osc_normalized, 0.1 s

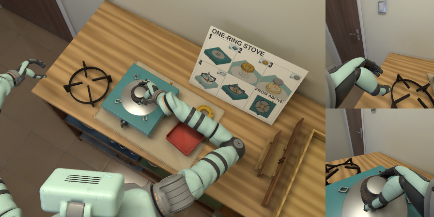R 523 -249 113, 21 61 -76, 94 -34 -1, 72, tips 12 -4 105, 19 80 106, 3 82 105. L 705 106 196, -5 -70 -71, -100 7 0, 36, tips 13 -15 105, 18 -63 106, 3 -64 105. Base. Camera -35 -167 1340, 35 -11 -93, -31 -95 0

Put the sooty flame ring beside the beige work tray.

[-0.042, -0.050, 0.056, -0.006, 0.004, -0.040, -0.43, 0.000, 0.000, 0.000, 0.000, 0.000, 0.000, 0.000, 0.000, 0.000, 0.000, 0.000, 0.000, 0.000, 0.000, 0.000, 0.10, 0.000, 0.000, 0.000, 0.000, 0.000, 0.000, 0.000, 0.000, 0.000, 0.000, 0.000, 0.000]
